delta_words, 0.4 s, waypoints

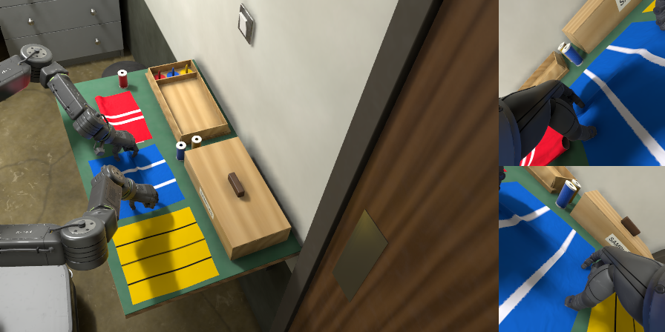R -174 1323 884, 0 100 0, 92 0 40, 38, tips 13 5 104, 13 75 105, 5 36 62, -8 33 55, -17 33 50. L -255 1323 1066, 0 100 0, -92 0 -40, 25, tips 12 -11 104, 13 -61 105, 5 -37 57, -8 -34 51, -18 -34 46. Base. Camera 1335, 9 78 62, 99 -11 0

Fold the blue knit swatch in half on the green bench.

R right 1 down 4 away 1 tipaway 0 close 3t500502500i500495500m500500500r500500500l500500500 L down 4 away 1 tipaway 0 close 8t500491500i500503500m500500504r500500504l500501502 B500500500
